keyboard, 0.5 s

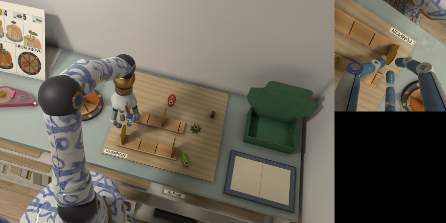R -87 1033 597, -2 97 -25, -97 4 24, 23, tips 0 -19 146, 17 10 146, -17 10 147. Base. Camera 1145, 6 85 53, 100 -7 0

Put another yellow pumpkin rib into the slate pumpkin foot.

> d1 f16 x15 thumb 0 6 0 index -5 -3 0 middle 6 -3 0
